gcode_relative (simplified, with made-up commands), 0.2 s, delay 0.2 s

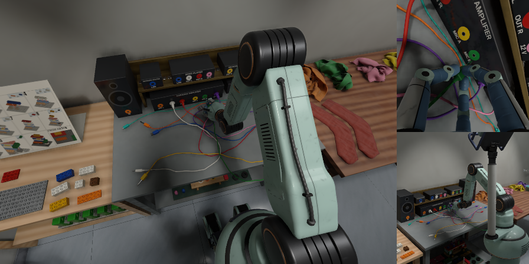R 589 -11 50, 87 9 -48, 33 -84 44, 9, tips 0 -15 146, 6 3 146, -12 9 146. Base. Head -15 58. Camera 40 192 714, 51 -14 -85, -26 -97 0

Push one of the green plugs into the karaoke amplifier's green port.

G91 G1 X0.7 Y0.3 Z-0.5 A0.0 B0.0 C0.3 S0.0
